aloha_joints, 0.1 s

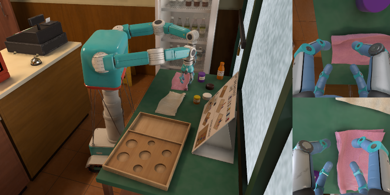R joints 101 24 -94 57 109 -79 -74, 570 -67 63, 0 -1 -100, -56 83 -1, 55, tips 0 -34 123, 34 0 123, 0 34 123, -34 0 123. L joints 100 27 -88 47 -74 87 -17, 603 120 104, -2 0 -100, 55 -83 -1, 55, tips 0 34 124, 34 0 123, 0 -34 123, -34 0 123. Torso joints 350. Base. Camera 423 -1456 841, -8 83 -55, 100 8 -3
[1.751, 0.468, -1.529, 0.825, -1.287, 1.518, -0.296, 0.44, 0.000, 0.034, 0.124, 0.034, 0.000, 0.123, 0.000, -0.034, 0.123, -0.034, 0.000, 0.123, 1.767, 0.415, -1.643, 0.988, 1.896, -1.375, -1.287, 0.44, 0.000, -0.034, 0.123, 0.034, 0.000, 0.123, 0.000, 0.034, 0.123, -0.034, 0.000, 0.123, 0.350, 0.000, 0.000, 0.000]

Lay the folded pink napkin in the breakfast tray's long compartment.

[1.707, 0.433, -1.541, 0.791, -1.297, 1.494, -0.302, 0.44, 0.000, 0.034, 0.124, 0.034, 0.000, 0.123, 0.000, -0.035, 0.123, -0.034, 0.000, 0.123, 1.735, 0.391, -1.635, 0.945, 1.899, -1.377, -1.314, 0.44, 0.000, -0.034, 0.123, 0.034, 0.000, 0.123, 0.000, 0.035, 0.123, -0.034, 0.000, 0.123, 0.350, 0.000, 0.000, 0.001]
